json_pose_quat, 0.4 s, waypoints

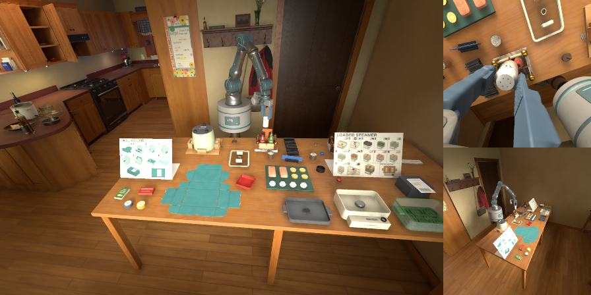R 384 295 1089, 2 0 -100, -58 -81 -1, 40. Base. Camera 1813 271 1730, -82 -19 -55, -19 98 -7
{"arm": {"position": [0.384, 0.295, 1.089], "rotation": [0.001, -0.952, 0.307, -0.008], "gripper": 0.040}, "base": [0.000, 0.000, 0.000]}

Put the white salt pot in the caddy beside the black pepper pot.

{"arm": {"position": [0.309, 0.337, 1.085], "rotation": [-0.001, -0.994, 0.113, -0.003], "gripper": 0.031}}
